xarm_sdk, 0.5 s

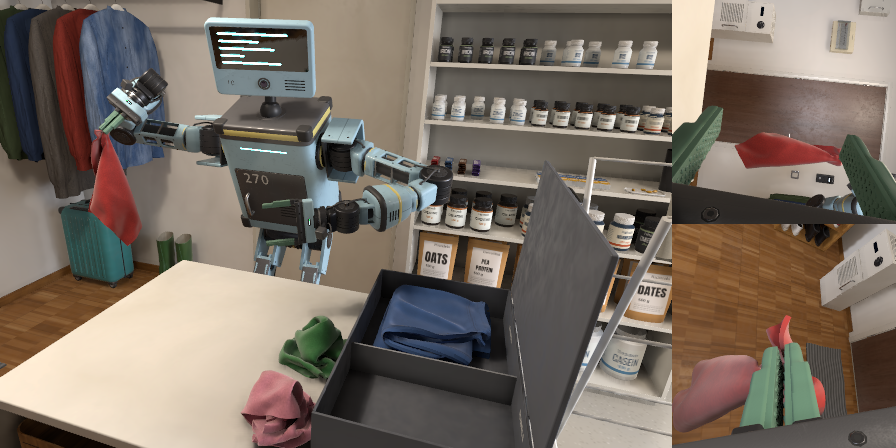R 368 -427 1248, 67 -38 -64, 17 -76 63, 4. L 470 175 1057, 42 -90 -10, -10 -15 98, 90. Base. Camera 1453 667 1467, -90 -28 -35, -31 95 4
right.set_servo_cartesian([368.1, -427.3, 1247.7, 135.6, -26.6, 36.2])
right.set_gripper_position(29)
left.set_servo_cartesian([469.8, 174.5, 1056.8, 95.6, -8.7, 24.4])
left.set_gripper_position(696)
base.move(0.0, 0.0, 0.0)

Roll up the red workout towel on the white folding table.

right.set_servo_cartesian([400.8, -378.0, 1235.1, 149.9, -29.9, 19.2])
right.set_gripper_position(0)
left.set_servo_cartesian([470.0, 174.6, 1056.3, 95.7, -8.6, 24.4])
base.move(0.1, -0.1, 0.0)
